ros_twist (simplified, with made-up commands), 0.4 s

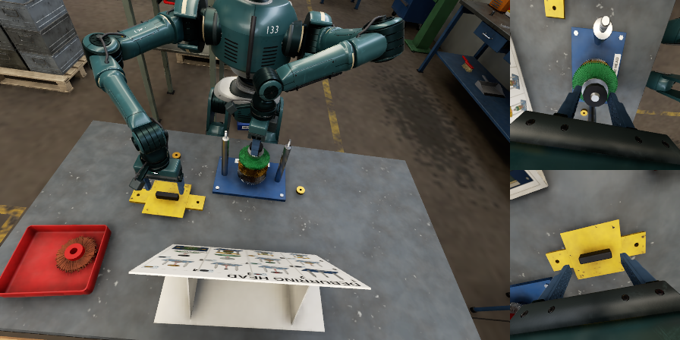R 546 -201 73, -1 0 -100, 0 -100 0, 89. L 419 57 177, 0 0 -100, -99 14 -1, 49. Base. Camera 949 25 713, -63 5 -78, -7 99 12

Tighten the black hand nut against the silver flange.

right_twist: {linear: {x: 0.000, y: 0.000, z: 0.000}, angular: {x: 0.00, y: 0.00, z: 0.00}}
right_gripper: {position: 0.089}
left_twist: {linear: {x: 0.000, y: 0.000, z: 0.000}, angular: {x: 0.00, y: 0.00, z: -0.01}}
left_gripper: {position: 0.029}
cmd_vel: {linear: {x: 0.000, y: 0.000}, angular: {z: 0.000}}
